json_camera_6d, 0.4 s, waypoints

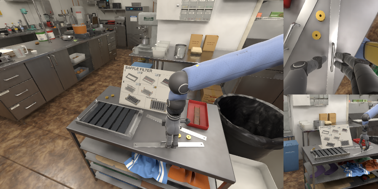R 148 249 675, 0 82 57, 0 57 -82, 22, tips 0 -23 176, 15 21 178, -15 21 178. Head -9 35. Camera 635, 0 -81 -58
{"arm": {"position": [0.148, 0.249, 0.675], "rotation": [1.000, -0.004, -0.004, -0.001, 0.569, -0.822], "gripper": 0.022, "thumb": [0.000, -0.023, 0.176], "index": [0.015, 0.021, 0.178], "middle": [-0.015, 0.021, 0.178]}, "head": [-0.154, 0.617]}

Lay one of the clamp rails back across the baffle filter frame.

{"arm": {"position": [0.148, 0.254, 0.679], "rotation": [1.000, -0.003, -0.002, 0.000, 0.571, -0.821], "gripper": 0.023, "thumb": [0.000, -0.023, 0.176], "index": [0.015, 0.022, 0.178], "middle": [-0.015, 0.021, 0.178]}, "head": [-0.153, 0.617]}
